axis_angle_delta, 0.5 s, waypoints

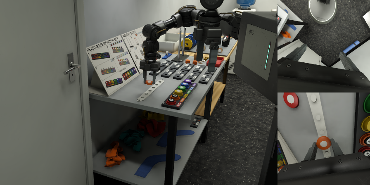R 452 -548 74, 1 0 -100, -86 50 -1, 45. L 371 110 384, 0 0 -100, 0 100 0, 110. Base. Camera 696 990 656, -11 -92 -39, -99 11 2

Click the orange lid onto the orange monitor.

right position: -9.2 9.4 -0.1; rotation: 0.80 0.60 -0.04 0.7; gripper: 3.5
left position: 0.0 0.0 0.1; rotation: -0.34 -0.94 -0.04 0.1
base: 0.0 0.0 0.0
